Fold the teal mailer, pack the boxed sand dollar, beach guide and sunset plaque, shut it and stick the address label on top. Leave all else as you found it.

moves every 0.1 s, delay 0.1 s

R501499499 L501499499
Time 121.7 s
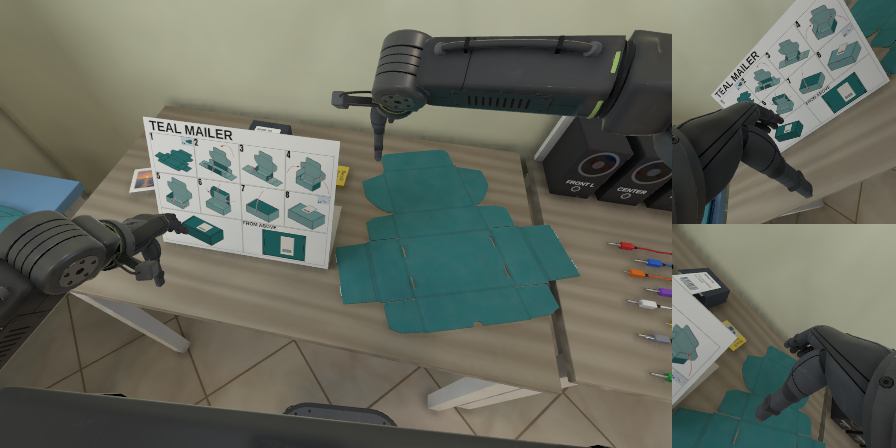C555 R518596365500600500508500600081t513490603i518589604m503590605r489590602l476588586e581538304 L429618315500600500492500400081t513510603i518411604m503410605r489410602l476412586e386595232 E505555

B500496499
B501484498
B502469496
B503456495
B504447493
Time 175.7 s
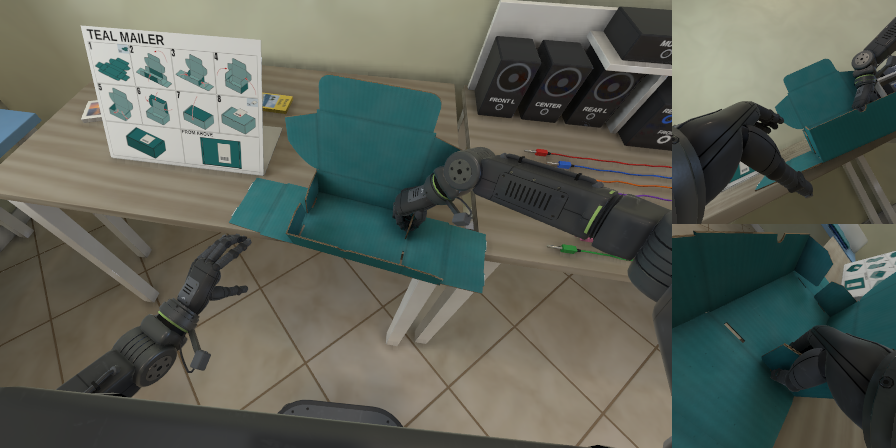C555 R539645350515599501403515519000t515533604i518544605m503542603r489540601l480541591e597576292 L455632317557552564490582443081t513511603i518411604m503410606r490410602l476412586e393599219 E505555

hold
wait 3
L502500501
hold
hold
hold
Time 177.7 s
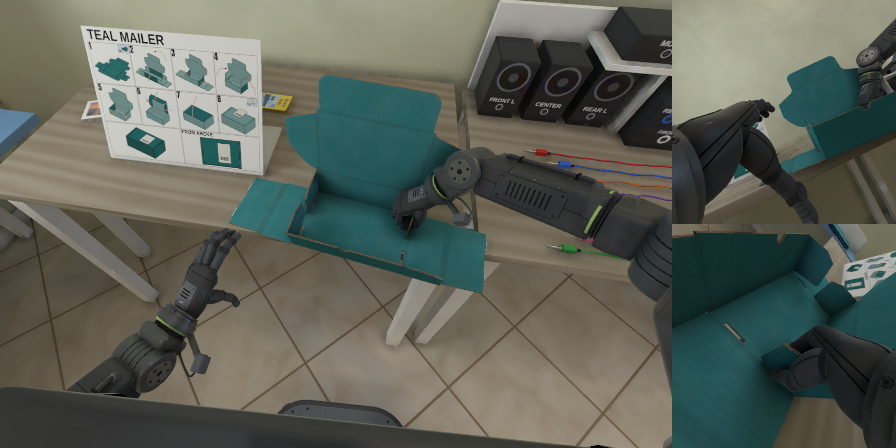C555 R539645350515599501403515519000t515533604i518544605m503542603r489540601l480541591e597576292 L454633317555552565491581443081t513531590i518391591m503390592r489390588l475398573e394600217 E505555

L499490520490504518500t500491506i500515509m500512508r500513508l500510508
L499490521490504519500m500512507r500512507l500504503
L499490522490504520500t500496502m500505503r500506503l500503502
L499490522490504520500t500495502m500505502r500505503
L500490521490504520500t500494504m500502502
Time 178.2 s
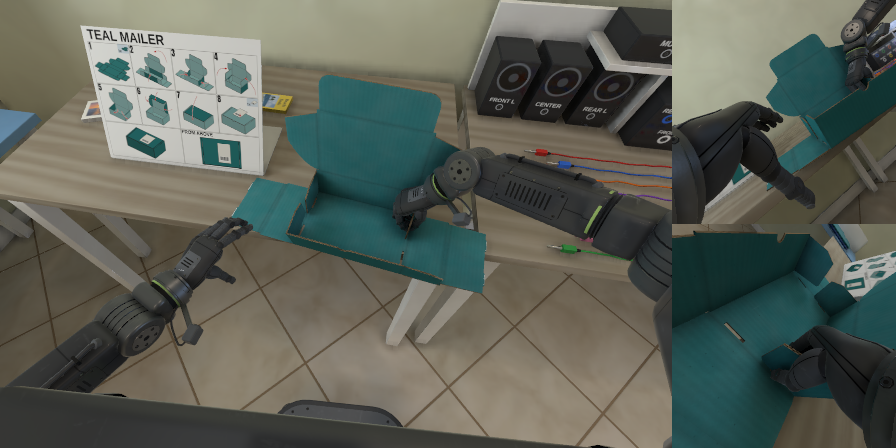C555 R539645350515599501403515519000t515533604i518544605m503542603r489540601l480541591e597576292 L453629325543573553468568433081t513518599i518410604m503408604r490408601l476411585e390597225 E505555

L500490521490504519500t500495502i500503501m500502501r500502501
L500491522490504519500t500503498i500500501
L500491524489504519500t500497501m500501500
L501492528489504520500t500484504i500506502m500505501e498493552
L502493534490504519500t501468505i499514503m500509501
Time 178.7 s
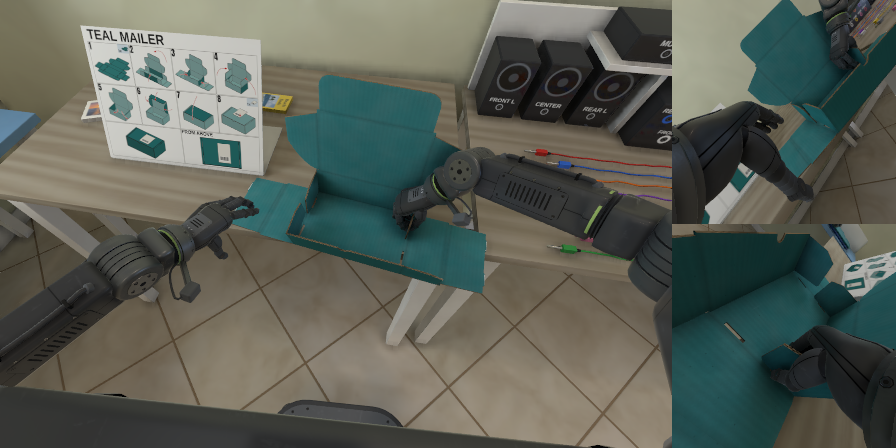C555 R539645350515599501403515519000t515533604i518544605m503542603r489540601l480541591e597576292 L452626334521590538447543427081t513514601i518411604m503410605r490410602l477414587e384593243 E505555

L506495544491503517500t500502500i500498499m500499500
L510498553493503513500t500512498
L516502560
L519505564499501503500
L520508565
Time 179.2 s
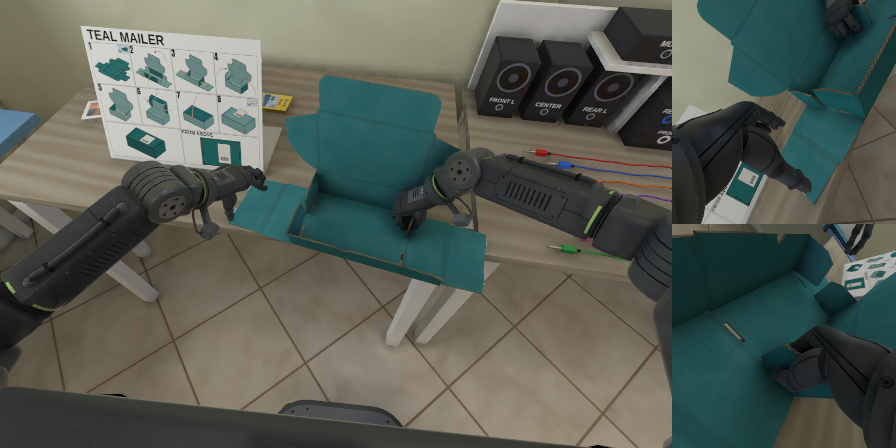C555 R539646350515599501403515519000t515533604i518544605m503542603r489540601l480541591e597576292 L454625353501597525436519426081t513508604i517415606m503411605r490410602l477414587e392597269 E505555

L520510563
L521514560
L521517557
L521521553l500498499
L520523548
